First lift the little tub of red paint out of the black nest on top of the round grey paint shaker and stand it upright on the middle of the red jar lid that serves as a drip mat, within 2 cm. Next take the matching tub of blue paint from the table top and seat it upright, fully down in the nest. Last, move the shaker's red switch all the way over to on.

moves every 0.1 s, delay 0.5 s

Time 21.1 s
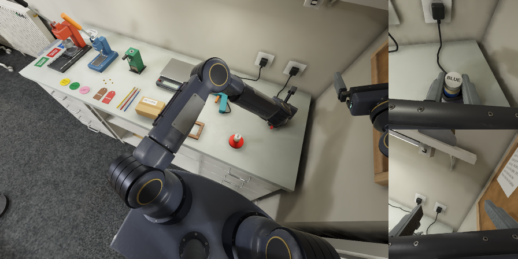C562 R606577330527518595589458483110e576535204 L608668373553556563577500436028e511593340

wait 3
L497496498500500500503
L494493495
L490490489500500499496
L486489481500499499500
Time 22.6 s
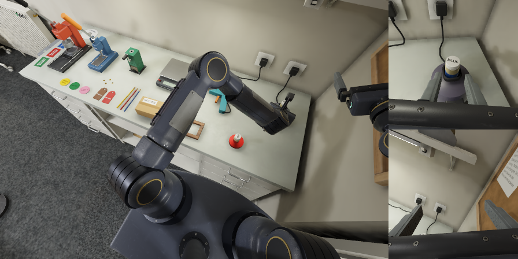C562 R606577330527518595589458483110e576535204 L600668361550554567580500440035e512590339

L494510491501497500500
L497504496
hold
hold
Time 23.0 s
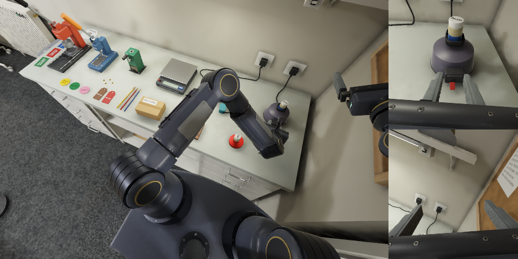C562 R606577330527518595589458483110e576535204 L594683349541551576588500452035e521602333

hold
hold
L500500503500499500495
L502503507499499500489
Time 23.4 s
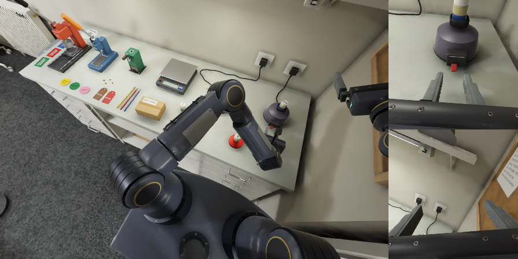C562 R606577330527518595589458483110e576535204 L592687345538550578590500456035e523605332

L504506511
L505508514500500499486
L505507513
L504506511500500500500
L503503507
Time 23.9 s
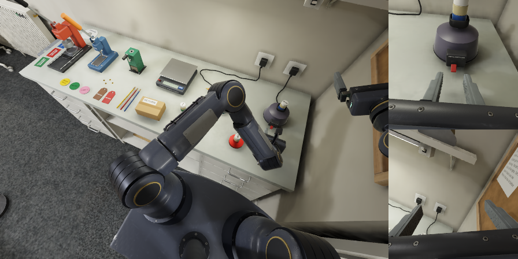C562 R606577330527518595589458483110e576535204 L593688347537550578590500457035e523605332

L501502504
hold
hold
L499499499500500500488
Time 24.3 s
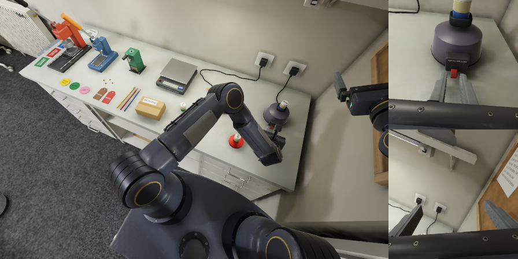C562 R606577330527518595589458483110e576535204 L595691352538550578590500457021e523608332

hold
hold
hold
L499499500499500500497
L499499500498500500500
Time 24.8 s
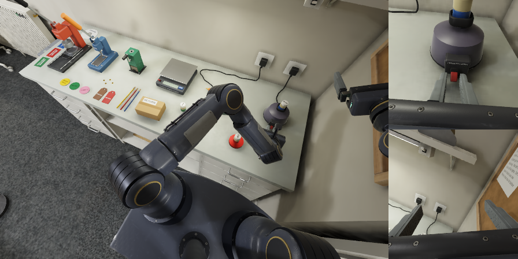C562 R606577330527518595589458483110e576535204 L596692353537550578590500457021e523609332

L499499499495500502500
L498498499491500504500
L498498499487499506500
L498497499485499507500
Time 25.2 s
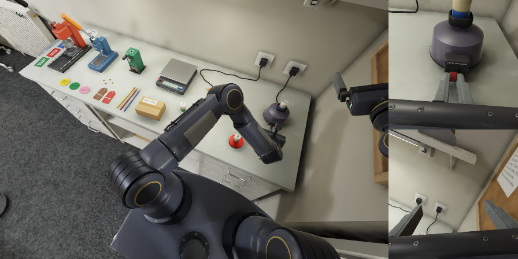C562 R606577330527518595589458483110e576535204 L596692353537550578590500457012e523609332

L498497499484499507500
L498496499484500507500
L498496500484500507500
L498496500484499507500
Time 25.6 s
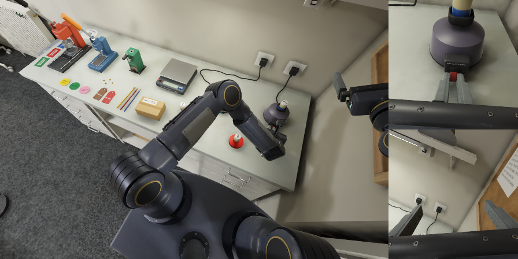C562 R606577330527518595589458483110e576535204 L596692353534562571590500457012e520606335

L498496500485499507500
L499496500485499507500
L499496500486499506500
L499496500490499505500
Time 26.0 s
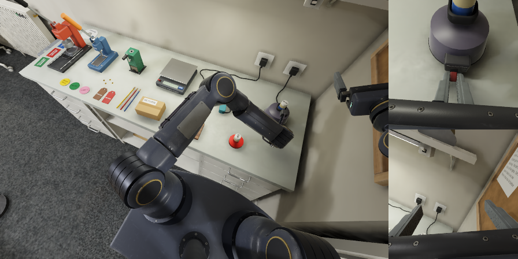C562 R606577330527518595589458483110e576535204 L596691352527579556590500457012e517604337

L499497500494500503500
hold
hold
hold
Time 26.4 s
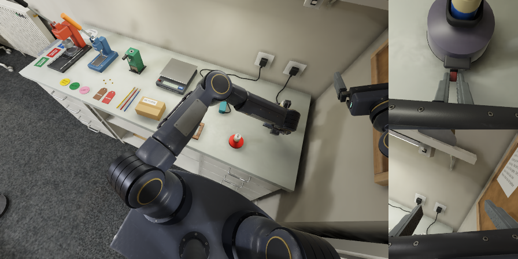C562 R606577330527518595589458483110e576535203 L596690352516593533590500457012e514606340

L499498500500500499514
hold
hold
hold
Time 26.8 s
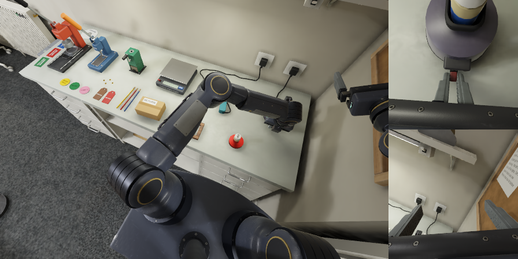C562 R606577330527518595589458483110e576535203 L596689352513595527590500457012e514607340

hold
hold
L498497499500500500515
L497493497
L497486495502499499505
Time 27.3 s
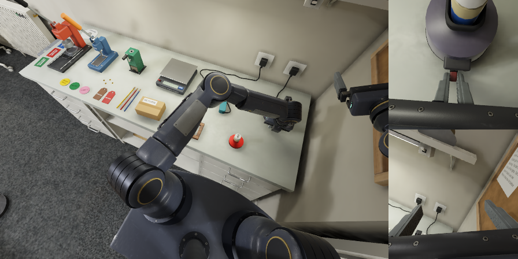C562 R606577330527518595589458483110e576535203 L596689352513595527590500457024e514607340

L496477494506500498500
L496472494509500496504
L497471496512500494500
L499471497515500493505
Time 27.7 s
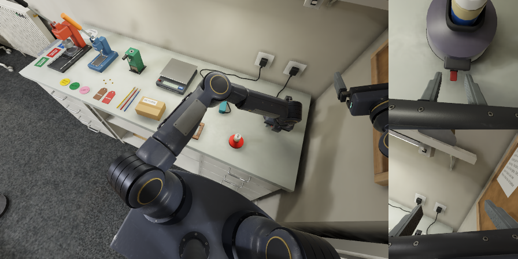C562 R606577330527518595589458483110e576535204 L596688352513595527590500457041e514607340

L499470498516500492500
L498470498516500492504
L498470498516500493500
L498471498516500493500
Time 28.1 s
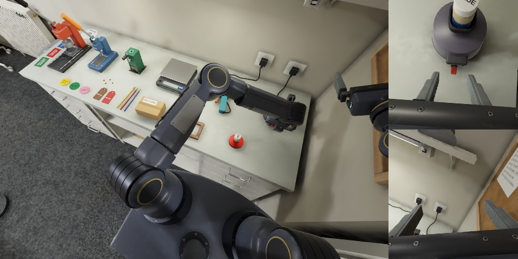C562 R606577330527518595589458483110e576535204 L595678350519590539590500457049e512596340

L498472498515500493500
L498476498513500494500
L499482498509500496500
L499490499505500498503
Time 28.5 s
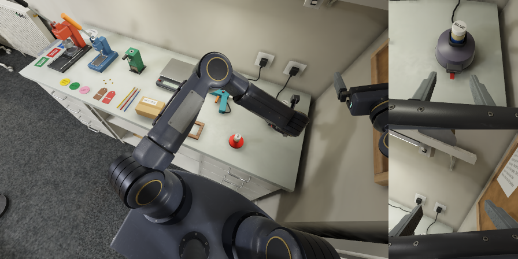C562 R606577330527518595589458483110e576535204 L594667349527578556590499457058e511588338

L499496499
hold
hold
hold
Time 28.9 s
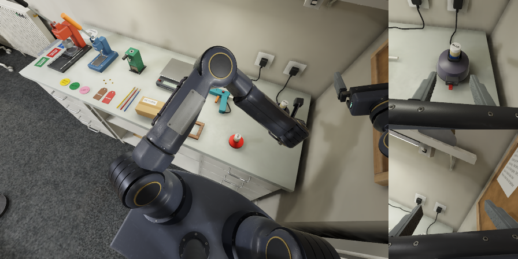C562 R606577330527518595589458483110e576535204 L594655349534561571590500457058e512579333

hold
hold
hold
hold
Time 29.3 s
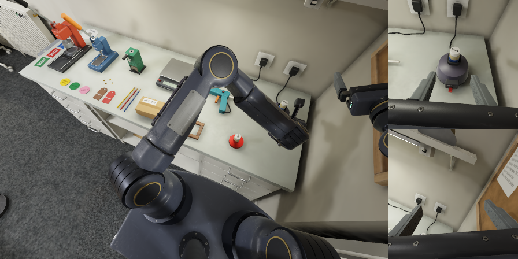C562 R606577330527518595589458483110e576535204 L594654348535560572590500457061e512579333

hold
hold
hold
hold
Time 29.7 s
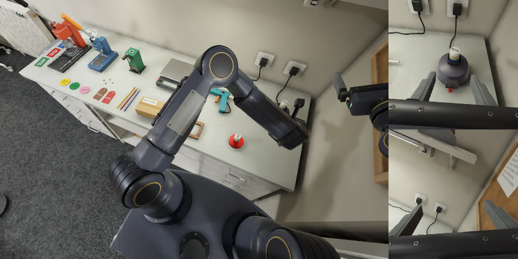C562 R606577330527518595589458483110e576535204 L594654348535560572590500457061e512579333

hold
hold
hold
hold
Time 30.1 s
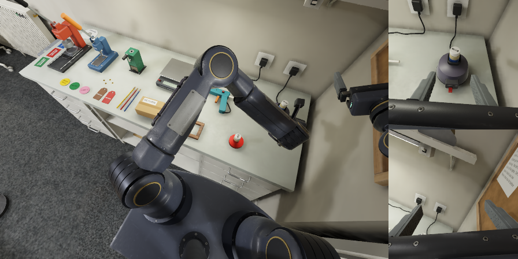C562 R606577330527518595589458483110e576535204 L594654348535560572590500457061e512579333

done
